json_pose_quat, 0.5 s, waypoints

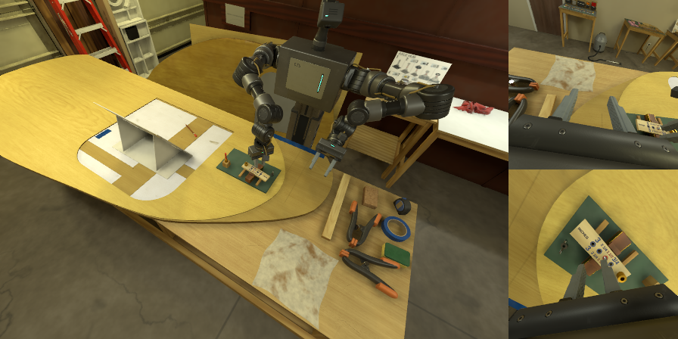R 592 -3 107, 0 0 -100, 82 -57 0, 28. L 599 265 245, 87 -7 -49, -8 -100 0, 54. Base. Camera 1210 291 892, -56 -29 -77, -51 86 4
{"right": {"position": [0.592, -0.003, 0.107], "rotation": [0.001, 0.885, 0.465, 0.000], "gripper": 0.028}, "left": {"position": [0.599, 0.265, 0.245], "rotation": [0.019, 0.863, -0.036, 0.504], "gripper": 0.054}, "base": [0.000, 0.000, 0.000]}

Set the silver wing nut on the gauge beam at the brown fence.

{"right": {"position": [0.571, 0.047, 0.092], "rotation": [0.002, 0.982, 0.191, 0.000]}, "left": {"position": [0.617, 0.201, 0.197], "rotation": [0.190, 0.795, -0.312, 0.484]}}
